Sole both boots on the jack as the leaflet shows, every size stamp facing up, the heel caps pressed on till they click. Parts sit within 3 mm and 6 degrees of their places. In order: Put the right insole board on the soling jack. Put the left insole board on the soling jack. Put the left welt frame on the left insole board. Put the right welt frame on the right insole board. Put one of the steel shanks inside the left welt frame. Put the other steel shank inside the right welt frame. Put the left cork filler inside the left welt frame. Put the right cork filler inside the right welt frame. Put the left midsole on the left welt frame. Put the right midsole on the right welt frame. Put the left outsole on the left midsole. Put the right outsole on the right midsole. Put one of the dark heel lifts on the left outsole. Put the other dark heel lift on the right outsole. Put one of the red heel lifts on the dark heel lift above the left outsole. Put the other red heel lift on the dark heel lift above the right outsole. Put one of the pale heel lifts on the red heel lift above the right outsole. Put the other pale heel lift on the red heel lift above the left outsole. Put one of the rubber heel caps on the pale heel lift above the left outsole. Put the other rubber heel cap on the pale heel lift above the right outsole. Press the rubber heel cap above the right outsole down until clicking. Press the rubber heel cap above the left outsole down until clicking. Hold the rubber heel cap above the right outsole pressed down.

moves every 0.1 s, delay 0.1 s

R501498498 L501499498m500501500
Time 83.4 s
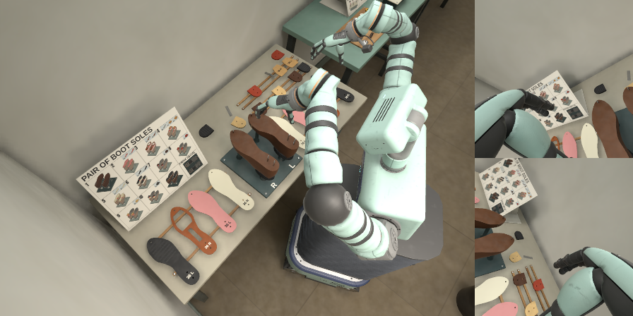C562 R576685447500600500404500530081t513490603i518589604m503590605e650683474 L527681382500600500596500470081t513510603i518411604m503410605e545642300

L500500495500501500500t500494501i500506501m500506500
L498503489500502500500t500489501i500511501m500511500
L495508479500504500500t500488503i500508502m500506500
L491512469500505500500t500498500i500501500m500501500
L489515461500507500500t500499500i500501500m500501500
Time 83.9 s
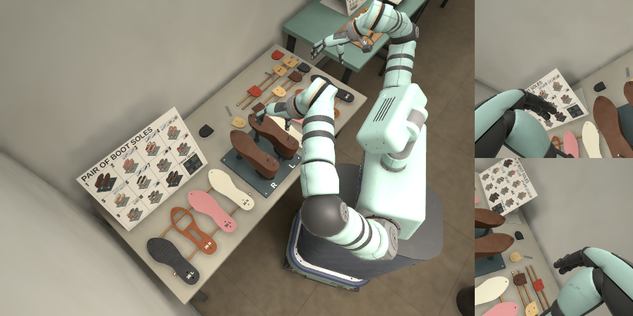C562 R577685447500600500404500530081t513490603i518589604m503590605e650683474 L526684376500600500594500466068t513500606i518420606m503419605e543644295

L488518457500508500500t500486500i500509500m500506500
L487520455500510500500t500501499i500500499m500503500
L488520455500512500500t500498500i500501500m500502500
L488519455499513499500t500506499i500497499m500499500
L487519455499513499500
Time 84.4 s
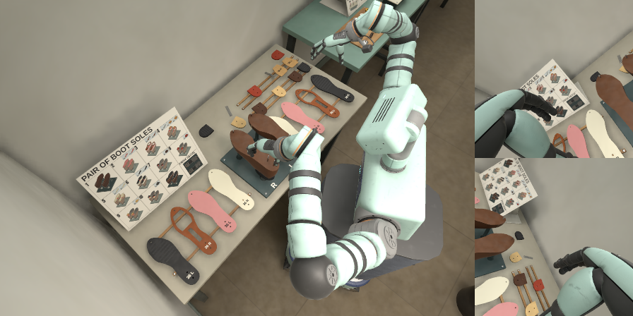C562 R576685446500600500404500530081t513490603i518589604m503590605e650683474 L518696350500600500584500446062t513497605i518423606m504422605e537660262

L486520455500513500500
L487520455500513500500
L488518457499511500500
L489517462499508500500
R501499500 L492514471499506500500
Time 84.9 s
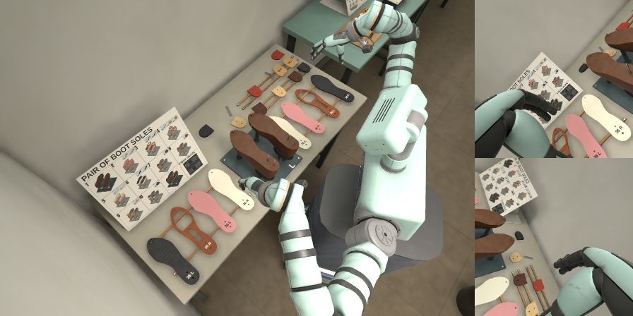C562 R576685446500600500404500530081t513490603i518589604m503590605e650683474 L511707326500600501571501430065t513500605i518422605m504422605e547676239

L495510480499504500500
L497505489500502500500
hold
hold
hold
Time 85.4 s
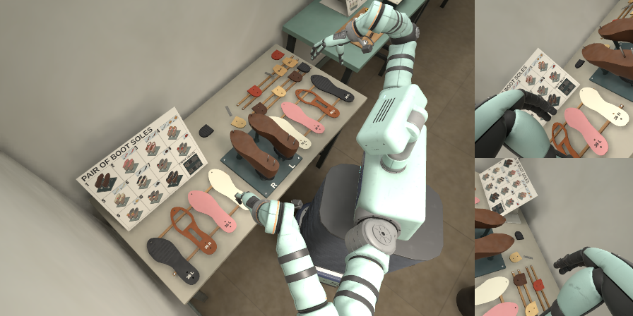C562 R576685446500600500404500530081t513490603i518589604m503590605e650683474 L509711321500600501568500427065t513500605i518422605m504422605e551678235

hold
hold
L502497499
hold
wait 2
B502500495
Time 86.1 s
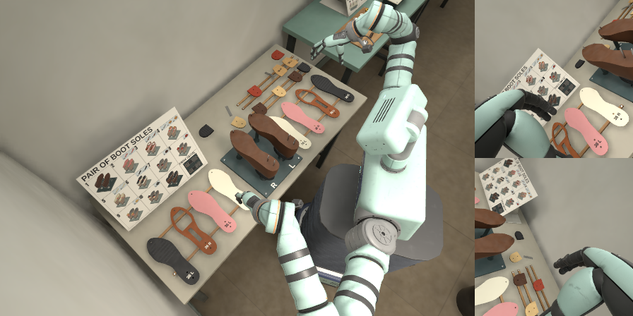C562 R576685446500600500404500530081t513490603i518589604m503590605e650683474 L509710321500600500568500427065t513500605i518422605m504422605e551678235

B507500484
B513501469
B519501455
B524501443
B528500436
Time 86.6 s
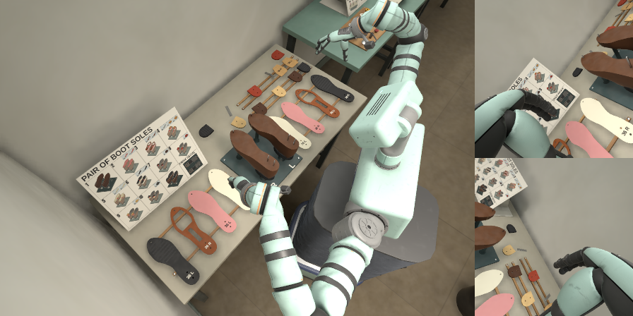C562 R582685453500600500408500540081t513490603i518589604m503590605e656683473 L501710336500600501560500420065t513500605i518422605m504422605e537678244

B529500432
B529500432
B527501437
B524501445
B519500456
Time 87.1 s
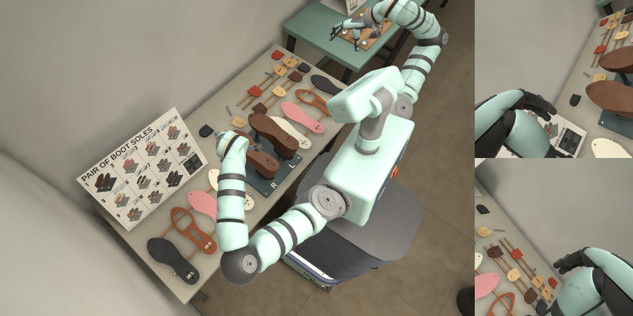C562 R596685468500600500421500562081t513490603i518589604m503590605e673683468 L489710374500600500538500407065t513500605i518422605m504422605e501678276

B513500469
B506500485
hold
hold
hold
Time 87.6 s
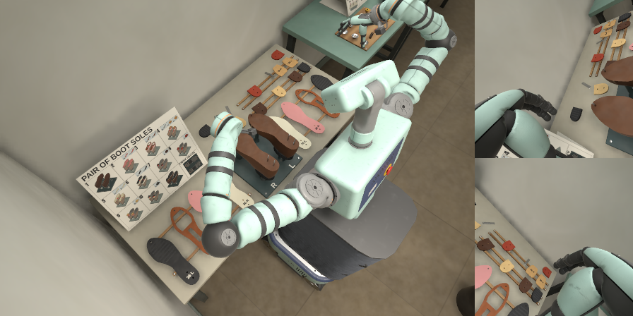C562 R602685471500600500426500568081t513490603i518589604m503590605e680683465 L488710386500600501530501405065t513500605i518422605m504421605e489678291

hold
hold
hold
hold
hold
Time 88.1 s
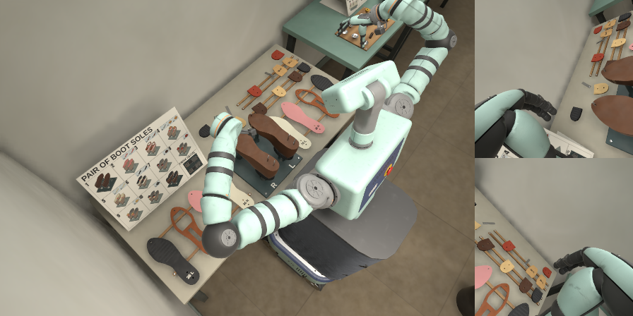C562 R601685471500600500426500567081t513490603i518589604m503590605e680683465 L487710386500600500530500405065t513500605i518422605m504421605e489678291

R500503498500497500500t500504501i500497501m500496500 L500504495500503500500
R497509498500494500500t500509501i500491501m500491500 L498510491500506500500
R494515497500490500500t500504501i500496501m500499500 L496518486500510500500
R493520496500487500500t500518502i500489502m500493500 L495525480500513500500
R492524495500484500500t500504500i500498500m500496500 L494530476500516500500
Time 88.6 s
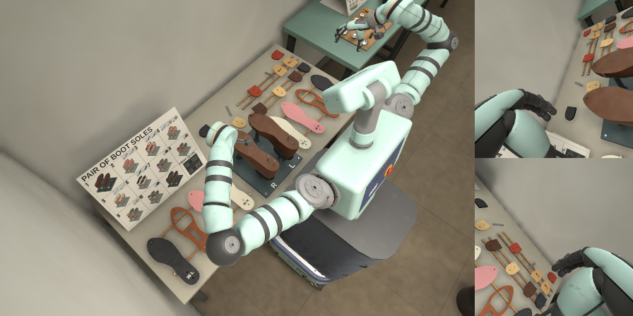C562 R600691471500600500419501558075t513496605i518583606m503585605e681684464 L486717382500600500519500402065t513500605i518422605m504421605e491680287

R491526495500482501500i500498499 L493533474500518500500
R491526496500482501500i500501499m500497500 L492535473500518500500
R491526497500482500500t500505500i500498500m500497500 L492537472500519500500
R490527497500481500500t501520500i500488501m500492500 L492537472500519501500
R489528497500481500500t500499500i500500499m500499500 L492537472500519501500
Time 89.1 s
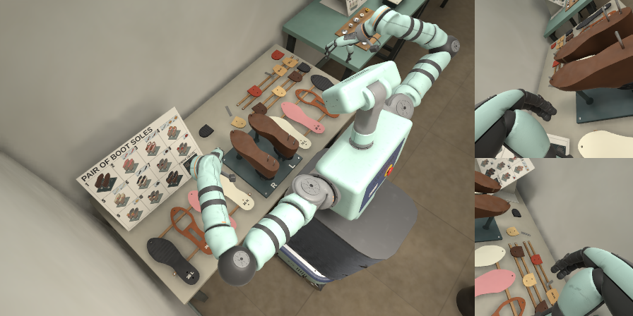C562 R593708469500600500403500524056t513507605i518575606m504577605e685689463 L481739366501600501482501402065t513500605i518422605m504421605e499684276

R490530497500482500500i500503499m500502500 L492537472499519501500
R490531496500482501500 L492536472499519501500
R489532495500482501500 L493535473500519500500
R488534495500482500500 L493534474500518500500
R488536493500481500500 L493531477499517501500
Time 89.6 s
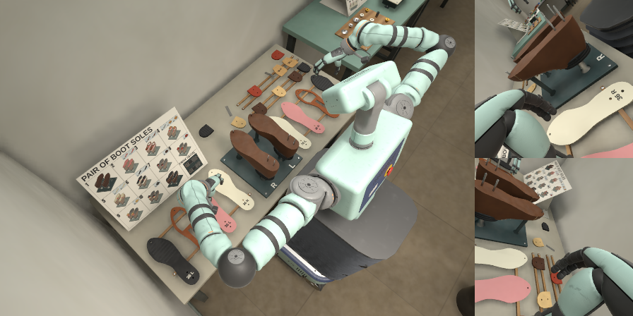C562 R587726466500600499401500489064t513501605i518578605m503578605e682689466 L477760351501600501449501414065t513500605i518422605m504421605e498686276

R488537492500481501500 L495528480499516501500
R489537492500482501500 L497521485500512501500
R490538491501482500500 L498514490500507501500
R490538490501481500500 L499506495
R490537489500481500500 L500500498
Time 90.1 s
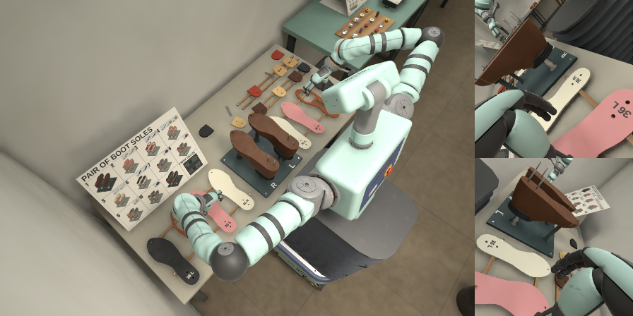C562 R580748462500600500411500455065t513501605i518578605m503578605e670685473 L475771344500600501434501425065t513500605i518422605m504421605e494688280

R491537489500482501500e461489514
R491537489500482501500e456490513
R492534490501483501500e459497512
R494531491501485501500e463504510
R497523493500489500500e475508508
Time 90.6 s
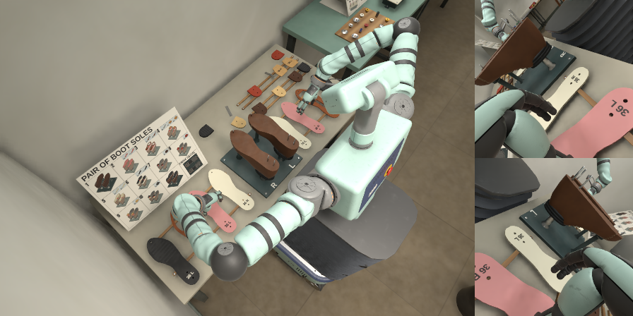C562 R575767457500600500428500430065t513501605i518578605m503578605e652682478 L474771343500600500434500425065t513500605i518422605m504421605e494688279

R499516496500494500500e484507505
R500508498501497501500e490503502
Re497501501
R501498500500500500500 L501498500500501500500
hold
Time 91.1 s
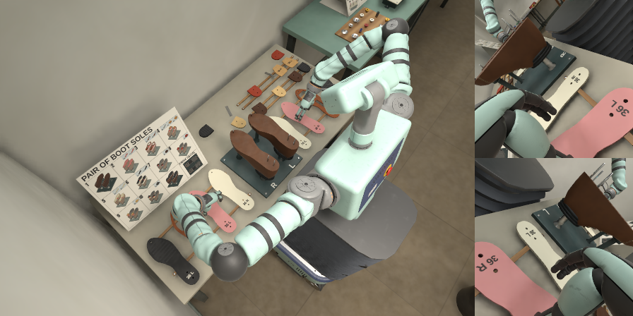C562 R574774455500600500435500424065t513501605i518578605m503578605e644684481 L475770344500600500433500426065t513500605i518422605m504421605e494687279

hold
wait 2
R501498499
R502497499
hold
hold
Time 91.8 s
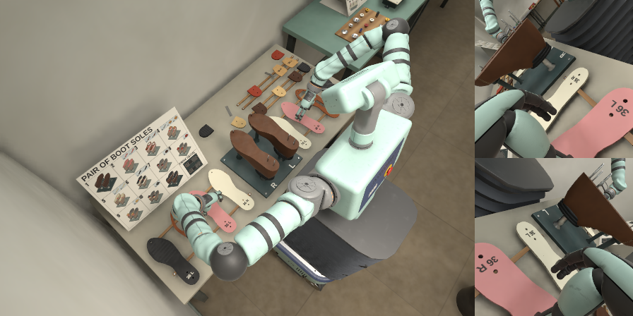C562 R574773455500600500435500424065t513501605i518578605m503578605e644684480 L475771344500600500433500426065t513500605i518422605m504421605e494688280

hold
R502506501
R502513501
R502517501
R502518500
